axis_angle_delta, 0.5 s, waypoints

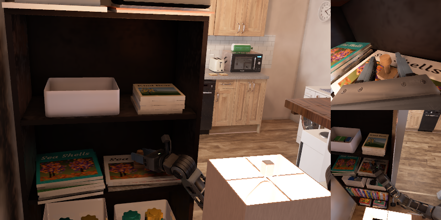R 907 -416 87, 55 -82 -12, -83 -56 2, 50. Camera 1129 773 659, -25 -92 -30, -97 24 5

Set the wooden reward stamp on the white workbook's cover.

position: -1.1 1.7 0.5; rotation: 0.80 -0.59 -0.11 0.1; gripper: 5.6
